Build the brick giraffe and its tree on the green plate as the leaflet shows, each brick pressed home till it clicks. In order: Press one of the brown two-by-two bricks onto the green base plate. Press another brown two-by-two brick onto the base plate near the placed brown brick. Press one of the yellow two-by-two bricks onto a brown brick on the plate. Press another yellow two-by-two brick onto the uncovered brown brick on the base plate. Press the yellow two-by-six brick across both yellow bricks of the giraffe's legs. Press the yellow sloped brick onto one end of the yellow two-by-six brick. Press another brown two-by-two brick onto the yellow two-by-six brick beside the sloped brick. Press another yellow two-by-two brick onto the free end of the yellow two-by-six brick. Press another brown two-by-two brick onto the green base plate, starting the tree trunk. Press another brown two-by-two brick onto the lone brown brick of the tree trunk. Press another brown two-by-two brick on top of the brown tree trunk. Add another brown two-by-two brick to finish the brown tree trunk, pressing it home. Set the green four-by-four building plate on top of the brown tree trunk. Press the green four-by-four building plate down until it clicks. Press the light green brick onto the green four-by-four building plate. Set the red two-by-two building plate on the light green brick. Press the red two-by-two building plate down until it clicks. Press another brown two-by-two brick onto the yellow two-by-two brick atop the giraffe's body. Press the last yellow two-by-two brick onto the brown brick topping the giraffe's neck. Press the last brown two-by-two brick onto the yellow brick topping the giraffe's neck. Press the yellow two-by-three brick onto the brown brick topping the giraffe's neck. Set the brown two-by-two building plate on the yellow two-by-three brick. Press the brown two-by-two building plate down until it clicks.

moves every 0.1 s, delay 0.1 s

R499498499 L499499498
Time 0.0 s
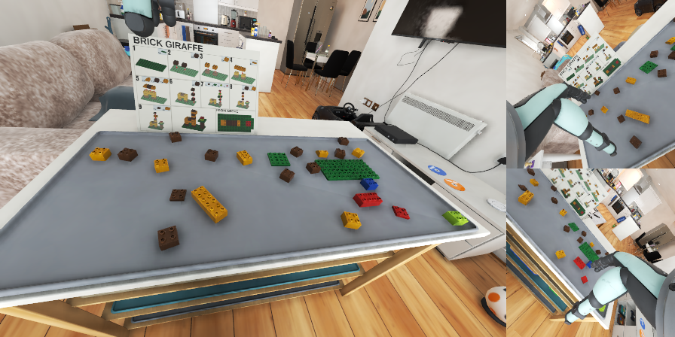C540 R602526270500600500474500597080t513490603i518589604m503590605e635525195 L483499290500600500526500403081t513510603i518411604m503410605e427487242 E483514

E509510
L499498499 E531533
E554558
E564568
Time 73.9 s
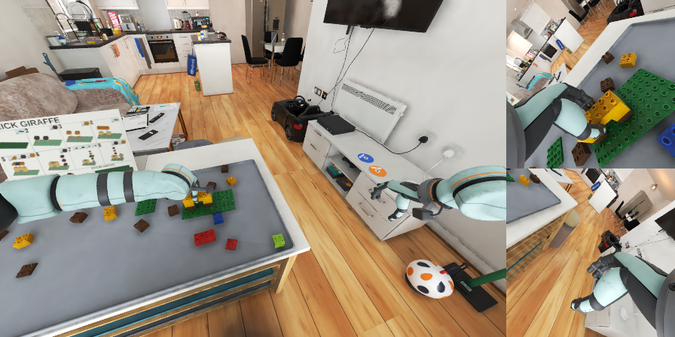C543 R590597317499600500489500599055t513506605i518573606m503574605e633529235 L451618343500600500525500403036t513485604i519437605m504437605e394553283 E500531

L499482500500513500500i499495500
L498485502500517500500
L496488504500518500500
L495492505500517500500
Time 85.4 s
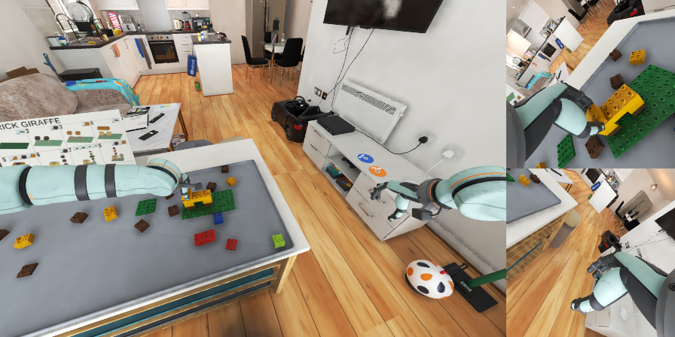C543 R590597318499600500489500599055t513506605i518573606m503574605e633529236 L444615342501600499524498403025t513479604i517442605m503441605e391544280 E500531

L500510499
L500510499
L500511499
hold
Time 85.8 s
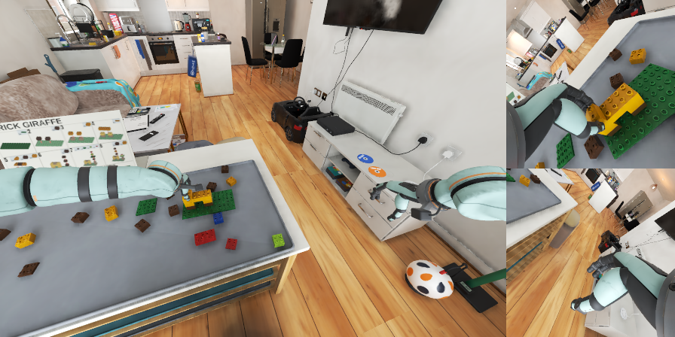C542 R590597318499600500489500599055t513506605i518573606m503574605e633530237 L444616343501600499525499403025t513479604i518442605m503441605e391545281 E500531

hold
hold
hold
L500511499
hold
L500512499
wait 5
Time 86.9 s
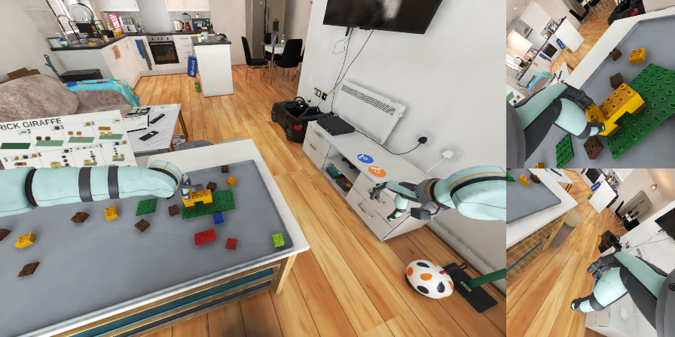C542 R590597318499600500489500599055t513506605i518573606m503574605e633530238 L444616344501600499525499403025t512480604i518443605m503442604e391546281 E500531

L499505498t502479493i499514496m501506498
L499500498t500501500i500501500m500501500
L500499499i500499500m500499500
L500499498t500501500i500498500m500498500
Lt500501500i500498500m500498500
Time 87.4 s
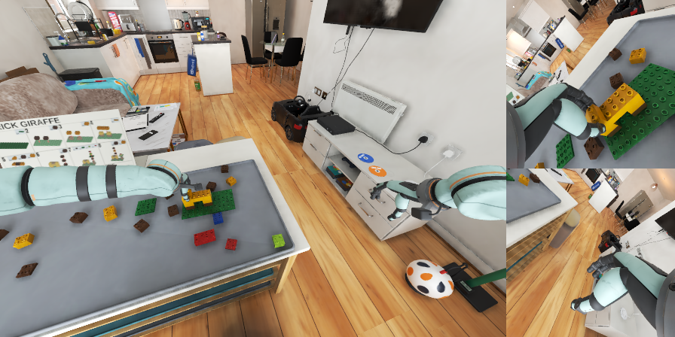C543 R590597318499600500489500599055t513506605i518573606m503574605e633529236 L444616343501600498525498403028t512482604i518442605m503442604e391545280 E500531

L500496498t500501500i500498500m500497500
L500490499t500508500i500491500m500491501
L498483500t500512500i500486500m500486501
L490477501500502500500i500489500m500489501
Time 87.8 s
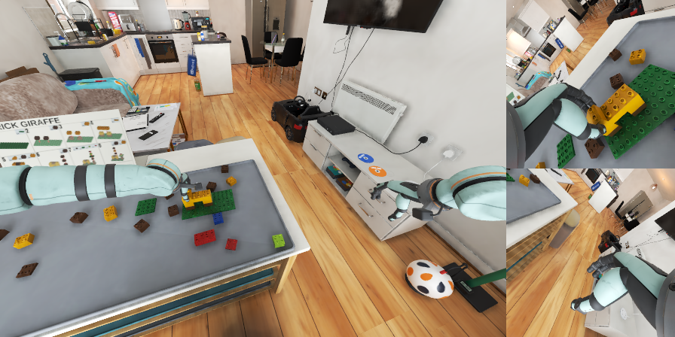C543 R590597317499600500489500599055t513506605i518573606m503574605e633529236 L444614342501600498524498403035t512485604i518438605m503437604e391544280 E500531

L481475503500504500500t500506500m500495500
L467482506500507500500
L456492509500509500500
L452500510501510500500i499500500
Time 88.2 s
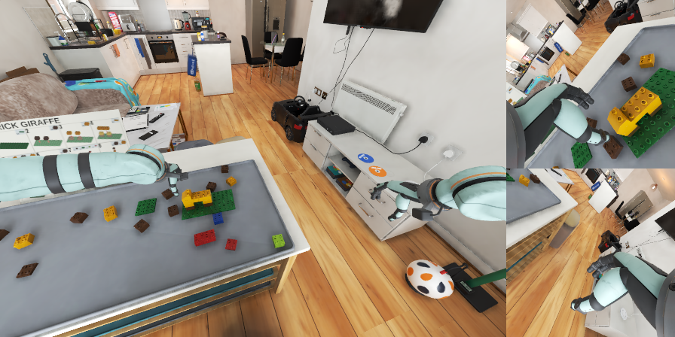C543 R590597317499600500489500599055t513506605i518573606m503574605e633529236 L435605344501600498518498402056t512495605i518427605m503427605e385539273 E500531

L452503510501511500500m501500500e488498483
L452505509501511500500
L452506509501512501500
L452506509500512501500
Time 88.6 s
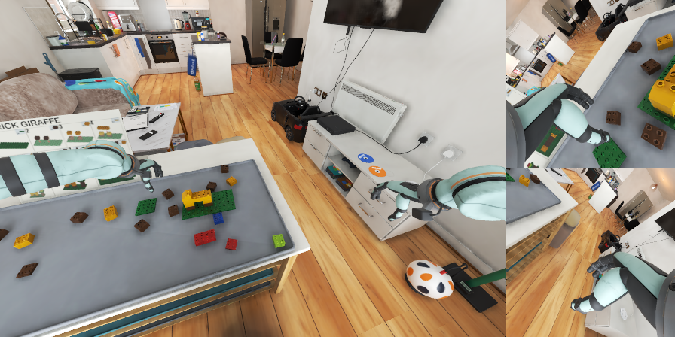C543 R590597318499600500489500599055t513506605i518573606m503574605e633529236 L414606349501600499502499400056t512495605i517427605m504427605e379538264 E500531

R500499499 L452506510500512500500
L453507510501512500500
L454508509501511501500
L456510509501510501500
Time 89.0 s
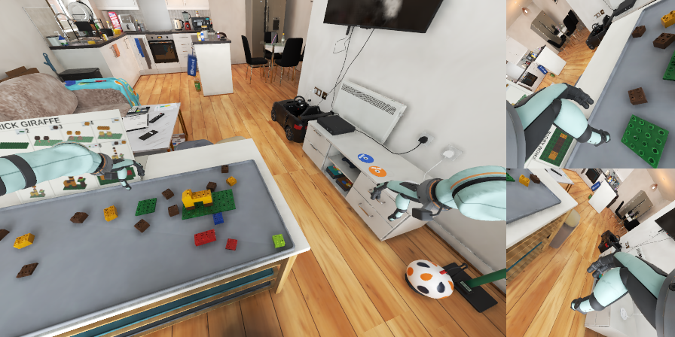C543 R590597318499600500489500599055t513506605i518573606m503574605e633529236 L393610353501600499484499401056t512495605i517427605m504427605e377542262 E500531

L460511508501509501500
L469513506501506501500
L479515504501504501500
L490514501
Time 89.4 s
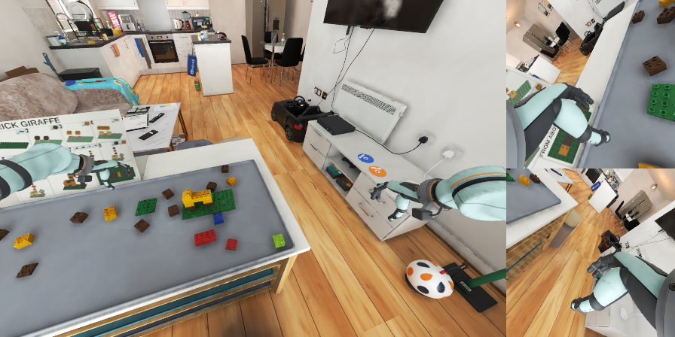C543 R590597318499600500489500599055t513506605i518573606m503574605e633529236 L376615357501600500472500404056t512495605i517427605m504427605e380552266 E500531

L498510499
L500504499
L501500499500500500500
hold
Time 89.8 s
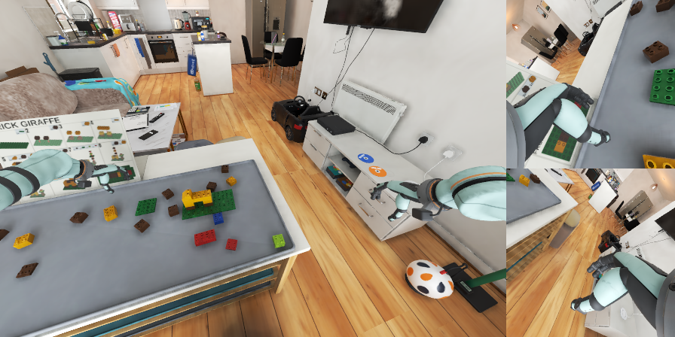C543 R590597317499600500489500599055t513506605i518573606m503574605e633529236 L373620358500600500470500405056t512495605i517427605m504427605e381557268 E500531

hold
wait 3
L501498498
hold
L501498499
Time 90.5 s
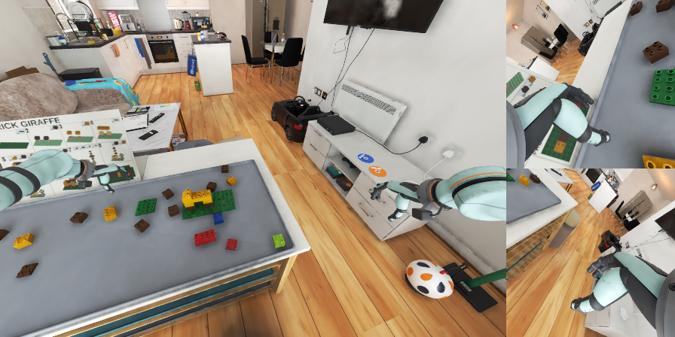C543 R590597317499600500489500599055t513506605i518573606m503574605e633529236 L373620358500600500470500405056t512495605i517427605m504427605e381557268 E500531

hold
hold
B501504504
B502515516
B503529532
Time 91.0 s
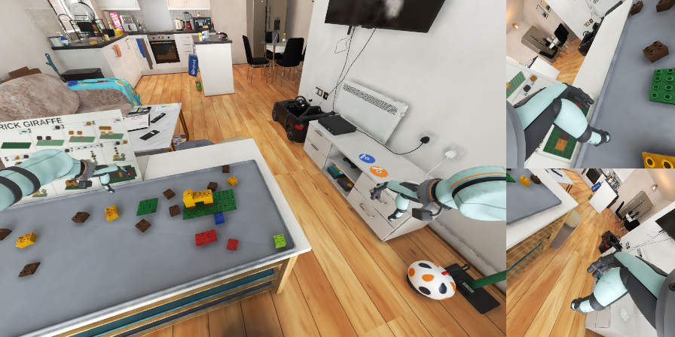C543 R590597318499600500489500599055t513506605i518573606m503574605e633529235 L373619358500600500470500405056t512495605i517427605m504427605e381557269 E500531

B504542547
B505552556
B505555559
B505553557
